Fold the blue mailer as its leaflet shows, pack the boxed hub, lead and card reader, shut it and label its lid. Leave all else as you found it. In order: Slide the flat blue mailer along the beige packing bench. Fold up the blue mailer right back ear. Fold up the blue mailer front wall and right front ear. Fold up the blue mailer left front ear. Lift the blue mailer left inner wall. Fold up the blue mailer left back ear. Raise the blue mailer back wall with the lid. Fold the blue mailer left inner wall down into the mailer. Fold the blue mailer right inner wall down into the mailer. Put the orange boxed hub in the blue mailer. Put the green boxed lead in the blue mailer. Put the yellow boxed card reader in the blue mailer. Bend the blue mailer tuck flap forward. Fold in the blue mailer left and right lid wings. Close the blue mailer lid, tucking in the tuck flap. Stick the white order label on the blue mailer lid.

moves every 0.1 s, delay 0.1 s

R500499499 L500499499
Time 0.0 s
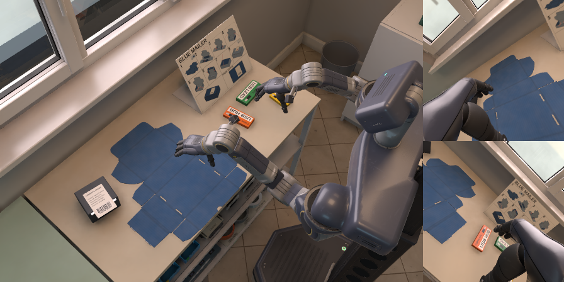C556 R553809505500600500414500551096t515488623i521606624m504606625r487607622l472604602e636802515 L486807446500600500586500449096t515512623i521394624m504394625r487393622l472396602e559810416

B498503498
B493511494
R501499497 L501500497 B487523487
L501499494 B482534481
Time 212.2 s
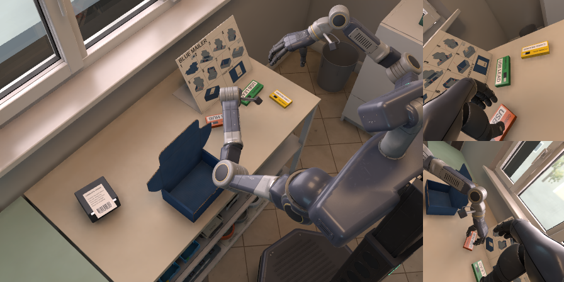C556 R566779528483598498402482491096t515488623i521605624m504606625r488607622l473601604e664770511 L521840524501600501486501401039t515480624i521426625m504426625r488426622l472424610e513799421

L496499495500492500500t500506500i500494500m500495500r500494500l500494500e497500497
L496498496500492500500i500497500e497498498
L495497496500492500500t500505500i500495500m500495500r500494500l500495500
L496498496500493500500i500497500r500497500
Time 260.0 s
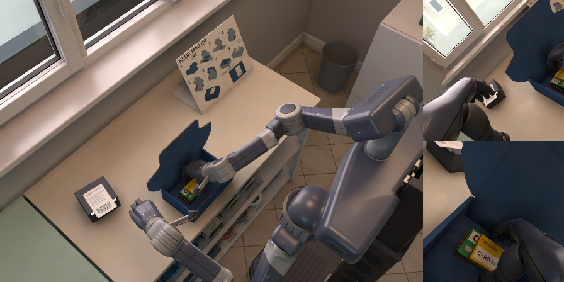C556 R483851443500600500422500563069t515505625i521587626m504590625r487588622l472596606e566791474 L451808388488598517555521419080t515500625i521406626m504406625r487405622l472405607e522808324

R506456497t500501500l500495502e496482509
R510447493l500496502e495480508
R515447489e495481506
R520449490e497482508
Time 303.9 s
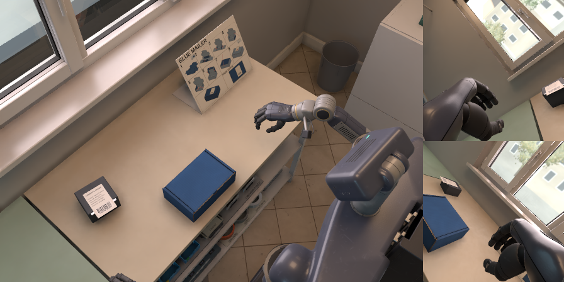C556 R545808477465593509409464523025t515527624i521566626m504567625r487567622l472570610e649810448 L432815340436562546550579463029t515475624i520432625m504431625r488431622l472429609e542834329

B514502477
B525504460
B534505447
B538505440
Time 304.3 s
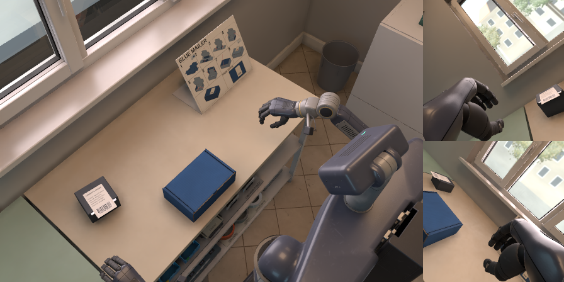C556 R550808486466593513413464533025t515527624i521566626m504567625r487567622l472570610e650810447 L424815362442561553545579458029t515475624i520432625m504431625r488431622l472429609e531834339

B538505440
B533505446
B525504459
R503498497 B515502476
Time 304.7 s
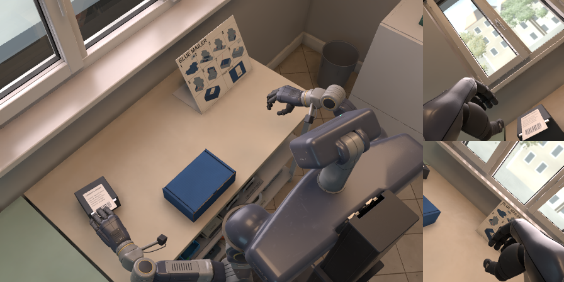C556 R558809500469594518419465546025t515527624i521566626m504567625r487567622l472570610e652810444 L414815398451562561538579451029t515475624i520432625m504431625r488431622l472429609e517834357

hold
hold
hold
hold
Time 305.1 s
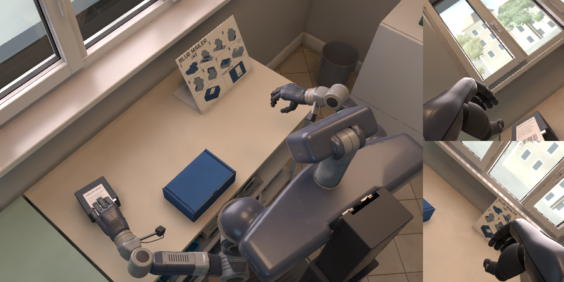C556 R560808500469593518420464547025t515527624i521566626m504567625r487567622l472570610e652810444 L414815400452561562537579451029t515475624i520432625m504431625r488431622l472429609e516834359

hold
hold
hold
hold
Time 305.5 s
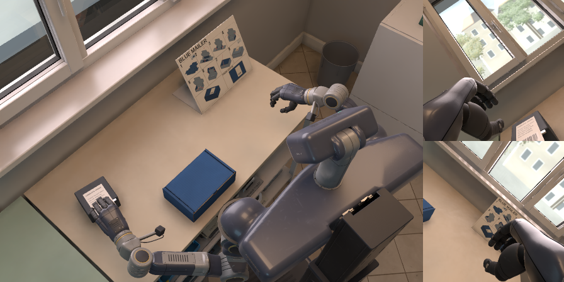C556 R560808501469593518419464547025t515527624i521566626m504567625r487567622l472570610e652810444 L414815401452562562537579451029t515475624i520432625m504431625r488431622l472429609e516834359

hold
hold
L501516499504500503500
L502533499507500505500
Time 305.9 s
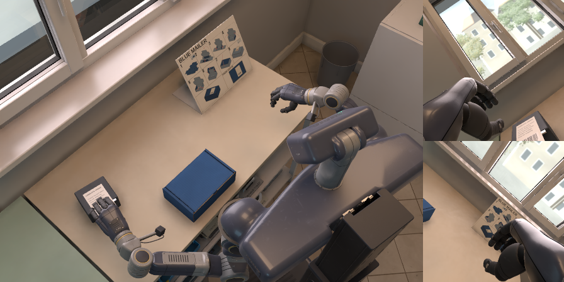C556 R560808501469593518419464547025t515527624i521566626m504567625r487567622l472570610e652810444 L414815401451561563536579451029t515475624i520432625m504431625r488431622l472429609e516834359

L502540498508500506500
L502540498508500506500t500499500l500501500
L501539499508500505500t500495499i500502500m500501500
L498537502506500504500t500499500i501500500
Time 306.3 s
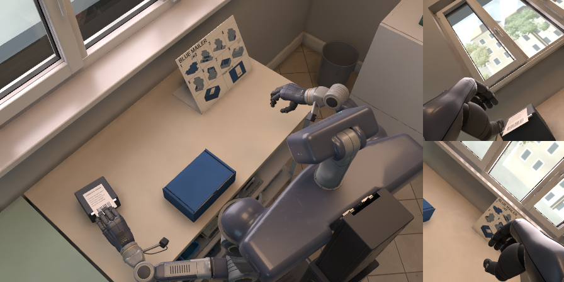C556 R560808501469593518420464547025t515527624i521566626m504567625r487567622l472570610e652810444 L414832401447548569529587462028t515475624i520432625m504431625r488431622l472429609e522834359

L492530511
L486520519501500501500m500499500r500501500
L485510520m500500501
L487503517
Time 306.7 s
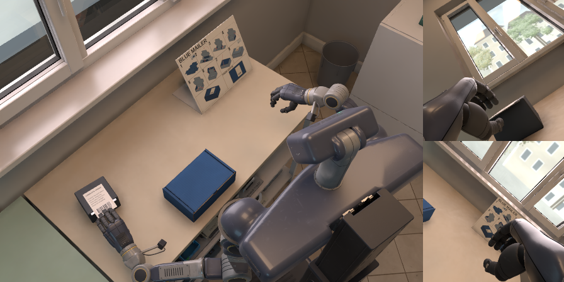C556 R560808501469593518419464547025t515527624i521566626m504567625r487567622l472570610e652810444 L410844407445543571527590466027t515474624i521432625m504432625r488431622l472429609e518834359

L490500514m500501500
L493500509
L496499504
L499499501
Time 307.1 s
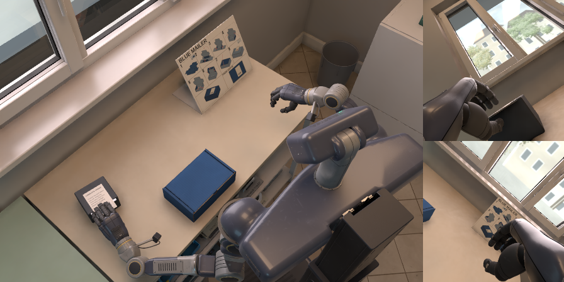C556 R560808501469593518419464547025t515527624i521566626m504567625r487567622l472570610e652810444 L406844412445544571527590465027t515474624i521432625m504433625r488432622l472429609e513834360

hold
Lt500497500i500504500m500504500r500504500l500504500
Lt500496500m500505500r500505500l500505500
Lt500496500i500505500m500505500r500505500l500505500
Lt500496500i500505500m500505500r500505500l500505500
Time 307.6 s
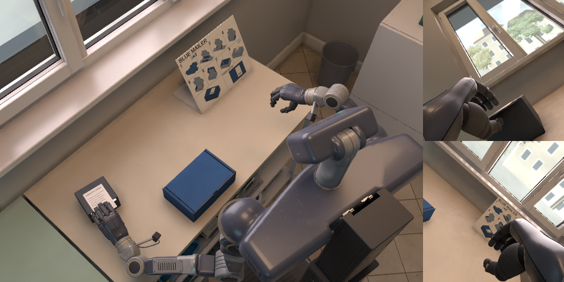C556 R560808501469593518420464547025t515527624i521566626m504567625r487567622l472570610e652810444 L406844413445544571527590465021t515472624i521435625m504436625r488435622l472433609e513834360

Lt500497500i500505500m500505500r500505500l500505500
Lt500496500i500505500m500505500r500505500l500505500
Lt500496500i500505500m500505500r500505500l501505500
Lt500496500i500505500m500505500r500505500l501505500
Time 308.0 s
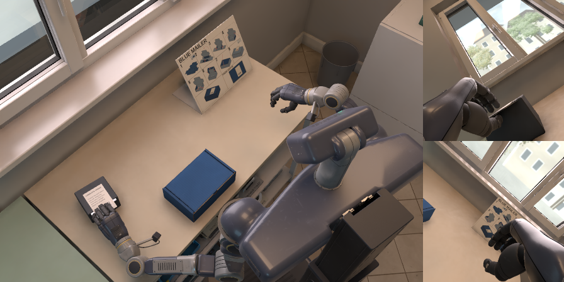C556 R560808501469593518419464547025t515527624i521566626m504567625r487567622l472570610e652810444 L406844413445544571527590465011t515467624i521441625m504442625r488441622l472439609e513834360

Lt500496500i500505500m500505500r500505500l500505500
Lt500496500i500506500m500505500r500505500l500505500
L501497499t500496500m500500499
L503483496t500497499i499502499m500502499r500505500l500505500
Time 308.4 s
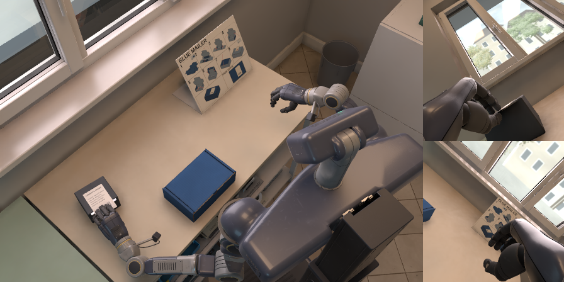C556 R560808501469593518419464547025t515527624i521566626m504567625r487567622l472570610e652810444 L406844412445544571527590466002t515463625i522447626m504447626r488448622l472446609e513834360

L505467492t501492497i499504498m500503498l500504500
L509459487498500499500t502487495i499506497m500504499
L511458485497500498500t502486495i500503498
L512460484497500497500t502485495i500504498m500505498l500501500
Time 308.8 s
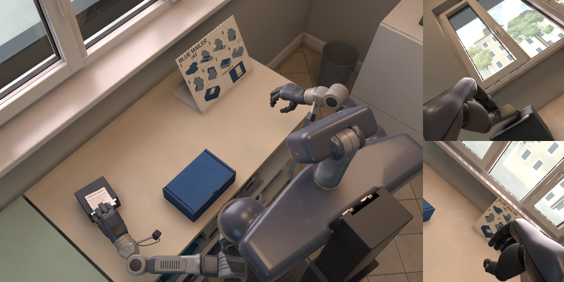C556 R560808501469593518419464547025t515527624i521566626m504567625r487567622l472570610e652810444 L408832410446545571527589464000t515462624i521451625m504448625r488452622l472450609e516834359

L512461484497500497500r500501500
L512463484496500497500
L511466485497500498500i499504498
L507479490498500499500
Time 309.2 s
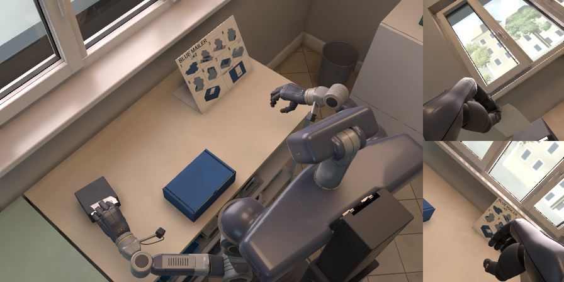C556 R560808501469593518419464547025t515527624i521566626m504567625r487567622l472570610e652810444 L413816403447552568531586459000t515461624i521451625m504449625r488453622l472451609e518834359

L502493496
hold
L500500500
B499500501
